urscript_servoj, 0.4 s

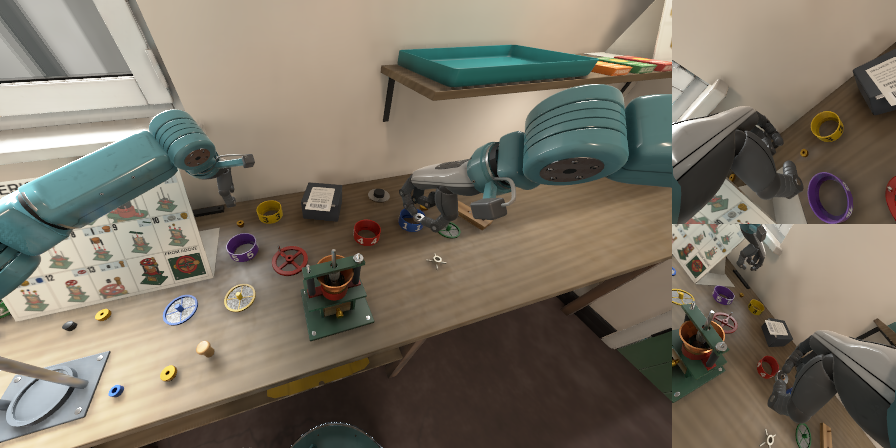R joints 128 55 -109 129 77 -56 50, 461 -150 239, 3 2 -100, 86 51 4, 6, tips 18 31 107, 18 60 108, 7 45 63. L joints 84 44 -68 96 46 -88 67, 610 260 170, 0 -1 -100, -94 -35 1, 17, tips 17 -24 106, 17 -69 107, 6 -44 74. Torso joints 265. Base. Head 0 45. Camera 166 0 522, 71 0 -71, 0 -100 0
servoj([2.2406, 0.9619, -1.9011, 2.2486, 1.3422, -0.9718, 0.8702]) # right
rq_move(239) # right
set_thumb([0.018, 0.031, 0.107]) # right
set_index([0.018, 0.060, 0.108]) # right
set_middle([0.007, 0.045, 0.063]) # right
servoj([1.4668, 0.7596, -1.1878, 1.6822, 0.8020, -1.5389, 1.1696]) # left
rq_move(209) # left
set_thumb([0.017, -0.024, 0.106]) # left
set_index([0.017, -0.069, 0.107]) # left
set_middle([0.006, -0.044, 0.074]) # left
set_torso([0.265])
set_base([0.000, 0.000, 0.0000])
set_head([0.0006, 0.7848])

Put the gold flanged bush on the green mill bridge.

servoj([2.2406, 0.9620, -1.8998, 2.2476, 1.3444, -0.9713, 0.8701]) # right
rq_move(255) # right
set_thumb([0.019, 0.040, 0.102]) # right
set_index([0.020, 0.050, 0.103]) # right
servoj([1.4617, 0.6610, -1.2117, 1.3893, 0.7330, -1.4549, 1.1743]) # left
set_index([0.017, -0.070, 0.107]) # left
set_middle([0.007, -0.044, 0.073]) # left
